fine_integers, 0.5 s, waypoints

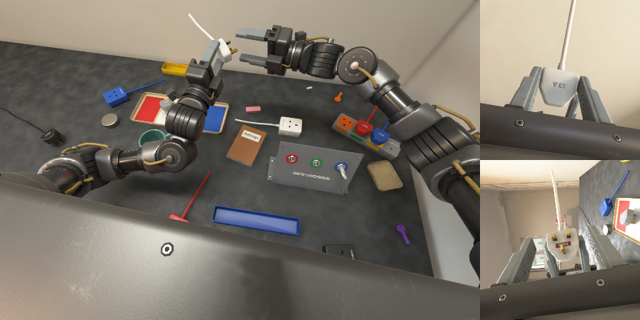R 633 118 276, 15 99 -5, 19 -8 -98, 68. L 600 179 266, 98 -11 18, -17 7 98, 48. Base. Camera 114 14 627, 47 10 -88, 21 -98 0
63294,11765,27586,-16308,-392,-2657,6754,59968,17923,26569,10908,10253,11550,4777,0,0,0

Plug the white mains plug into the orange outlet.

63853,2262,22601,-19499,-5744,-2301,6754,55994,14023,25890,16865,7488,12247,3542,1,0,-1
